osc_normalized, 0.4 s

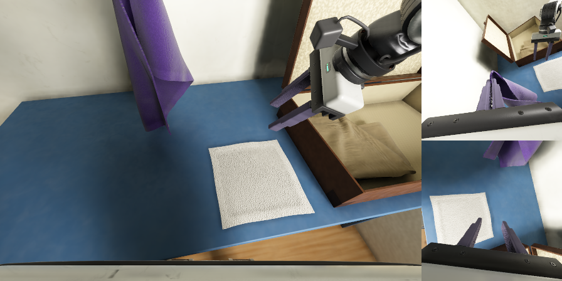R 443 -161 208, 34 30 -89, 94 -18 30, 57. L 553 151 535, 53 -68 -50, -81 -26 -52, 3. Base. Head 0 52. Camera 146 0 478, 62 0 -78, 0 -100 0

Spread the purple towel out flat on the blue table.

[0.067, 0.165, -0.013, 0.304, -0.032, -0.065, 0.16, 0.036, -0.051, 0.024, -0.003, -0.008, 0.259, 0.99, 0.000, 0.000, 0.000, 0.000, 0.000]
